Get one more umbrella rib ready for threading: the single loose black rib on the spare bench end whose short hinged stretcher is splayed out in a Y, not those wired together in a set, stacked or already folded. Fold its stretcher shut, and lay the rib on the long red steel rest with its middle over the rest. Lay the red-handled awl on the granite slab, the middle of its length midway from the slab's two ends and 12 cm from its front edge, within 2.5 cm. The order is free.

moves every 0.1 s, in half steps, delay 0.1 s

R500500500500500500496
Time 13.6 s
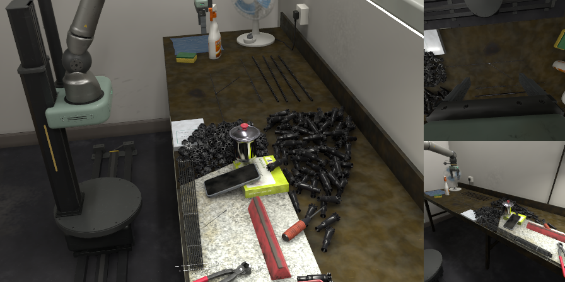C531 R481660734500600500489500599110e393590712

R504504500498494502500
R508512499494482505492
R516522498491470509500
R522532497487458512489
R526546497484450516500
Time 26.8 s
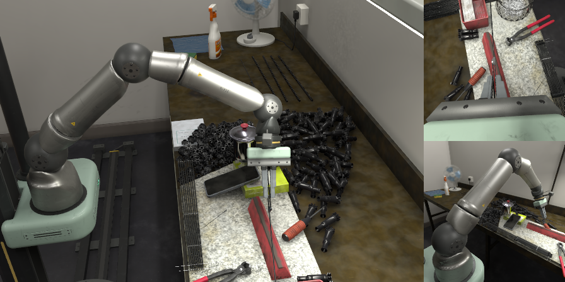C531 R525703497498587450400500503007e445613527

R500556498
R498538500
R500522500
R500508500
hold
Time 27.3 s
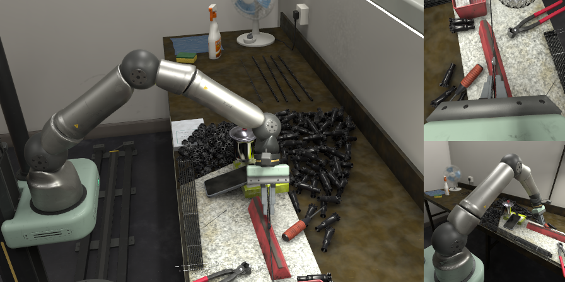C531 R525712497498587450400500504007e448616528

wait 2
R500502500
R500506500
R498508500500500502500
R498508500
R500510500
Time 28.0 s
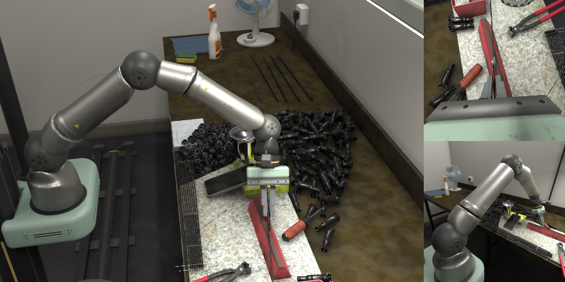C531 R525713497498587450400500504007e448617528

R500510500
R500508500
R500510500
R500500500
hold
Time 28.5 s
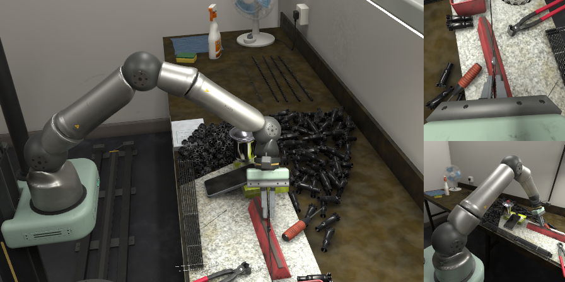C531 R525715497498586450400500504007e449617528

hold
hold
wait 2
R500500500500500500510
R500500500500500500508
hold
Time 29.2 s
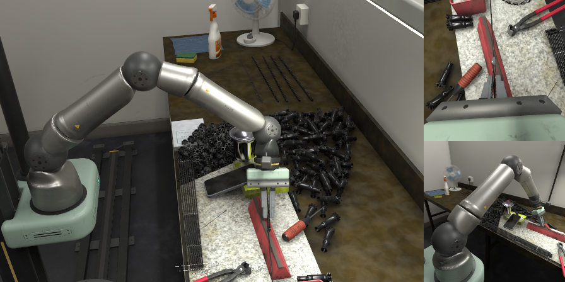C531 R525715497498587450400499504016e449617528

hold
R500500500500500500513
hold
R500498500
hold
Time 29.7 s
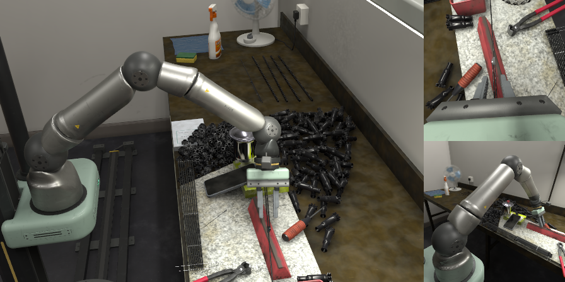C531 R525715497498587450400499504028e449617528

hold
hold
R502488500500502498500
R504476498504504498500
R506474499511508495500
R506480499517514492503
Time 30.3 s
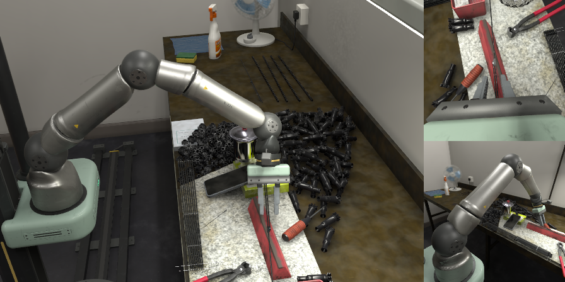C531 R526711497498588452400501506028e448616527

R510482499523516489500
R514482496525518489503
R515484494525520489500
R518488496527520487503
R519492494527520487500
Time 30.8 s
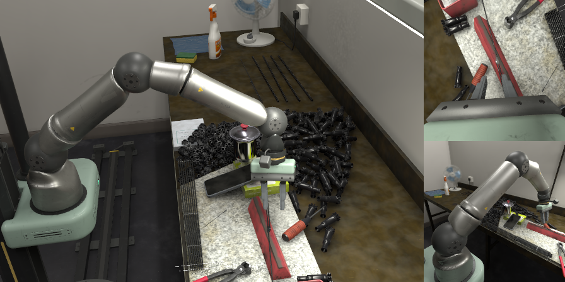C531 R529706496501596473403508524036e445614519

R521494492525520489503
R523498493527520489500
R521500494527520487503
R521504494527518487500
R521508494525518487503
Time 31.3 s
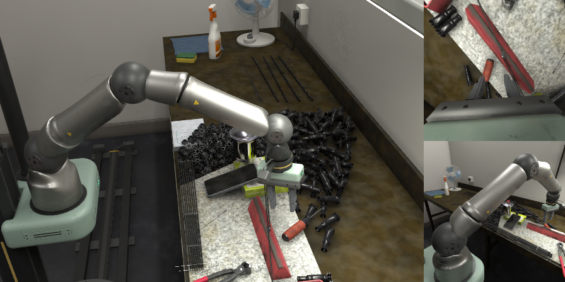C531 R536705494511599500412510546042e445617507

R521512492525520487500
R519514494527520487500
R517518494527520489500
R516518496525520489500
R514522498525520487500
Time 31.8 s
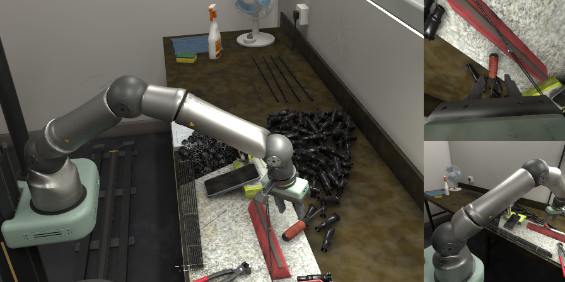C531 R541709492523596518423506563045e444621498

R510524499525518487500
R508520501519514490500
R504516502513510492500
R502510502508506497500
R500504500504502500500
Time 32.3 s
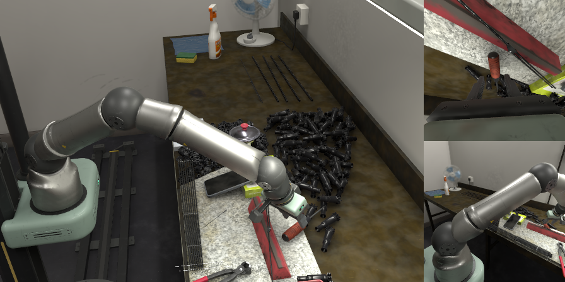C531 R543714492535588531433500574045e442624489

hold
hold
R498512502500498500500
R498526504500496500500
R500538502
R500540500
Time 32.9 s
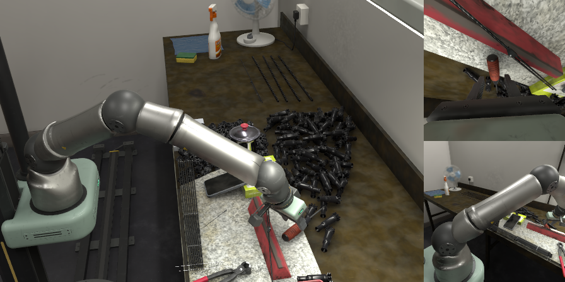C531 R543717493534588532432500573045e442626488

R500532500
R500518500
R500508500
hold
hold
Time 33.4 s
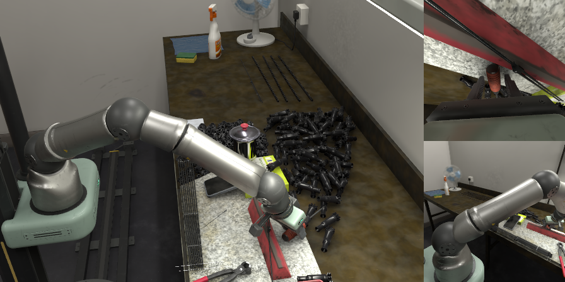C531 R543724493534588532432500573045e444629487

R500500500500500500460
R500500500500500500460
R500500500500500500460
R500500500500500500490
R500496500500500500490
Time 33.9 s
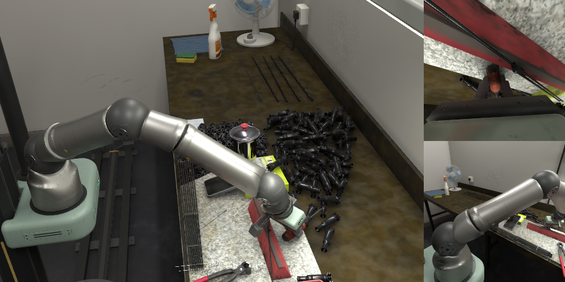C531 R543724493534588532432500573024e444629487

R500490500500500500490
R500478500
R498464500
R496452500
R494440501
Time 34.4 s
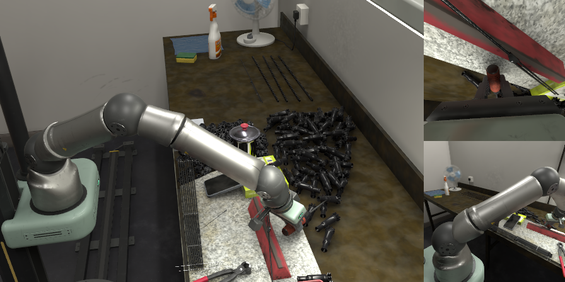C531 R542717493534588532432500573024e442625488

R492442501
R488450501
R490468501
R496486500
hold
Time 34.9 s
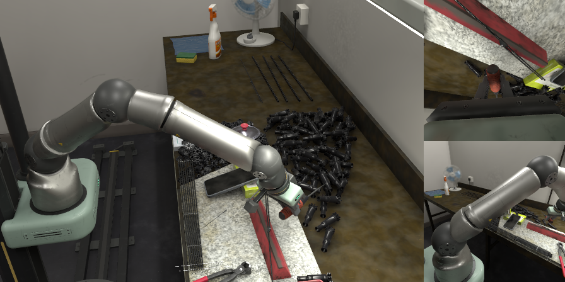C531 R540706493534588532432500573024e438619490

hold
hold
R484498498500496500500
R465496494500494500500
R447492490500492500500
R432492488500488500500
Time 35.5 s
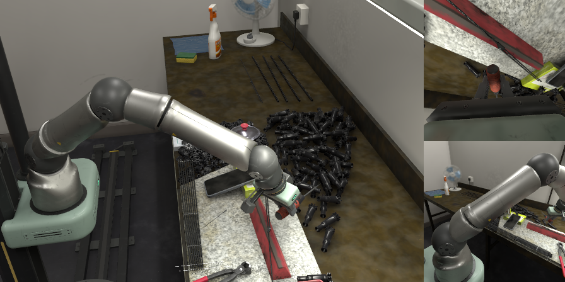C531 R535705492533588533429500571024e433615488

R420494485500484500500
R414498486500482502500
R412504486500482502500
R412510484500480500500
R414522484500478500500
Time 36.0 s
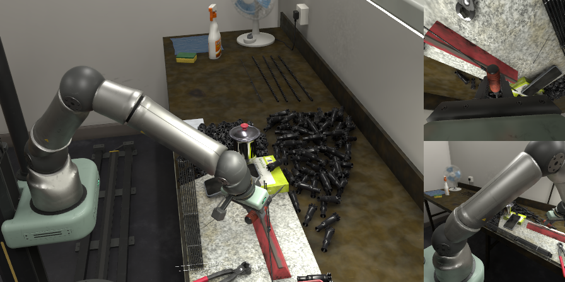C531 R512705488528588538419501559024e418606483

R420536485500480502500
R434552487500484502500
R451564492500490500500
R471562495
R488552497
